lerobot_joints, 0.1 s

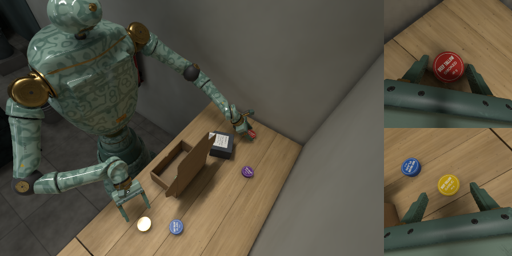R joints 35 41 -62 110 30 -94 -72, 500 -239 72, 66 -20 -72, -29 -96 0, 84. L joints 52 34 -58 45 32 -45 -104, 653 469 19, 59 36 -72, 53 -85 1, 75. Torso joints 364. Base. Camera 809 -327 977, -36 50 -79, 78 62 4
{"right_j1.pos": 35.4, "right_j2.pos": 41.4, "right_j3.pos": -61.6, "right_j4.pos": 110.0, "right_j5.pos": 30.1, "right_j6.pos": -93.8, "right_j7.pos": -71.9, "right_grip.pos": 76, "left_j1.pos": 52.2, "left_j2.pos": 34.1, "left_j3.pos": -57.8, "left_j4.pos": 44.9, "left_j5.pos": 31.8, "left_j6.pos": -45.4, "left_j7.pos": -103.8, "left_grip.pos": 68, "t1.pos": 363.7, "forward.pos": 0.0, "left.pos": 0.0, "turn_left.pos": 0.0}

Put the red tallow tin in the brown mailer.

{"right_j1.pos": 35.4, "right_j2.pos": 41.4, "right_j3.pos": -61.6, "right_j4.pos": 110.0, "right_j5.pos": 30.1, "right_j6.pos": -93.8, "right_j7.pos": -71.9, "right_grip.pos": 76, "left_j1.pos": 52.4, "left_j2.pos": 33.8, "left_j3.pos": -58.0, "left_j4.pos": 44.2, "left_j5.pos": 31.8, "left_j6.pos": -44.9, "left_j7.pos": -104.2, "left_grip.pos": 43, "t1.pos": 363.8, "forward.pos": 0.0, "left.pos": 0.0, "turn_left.pos": 0.0}
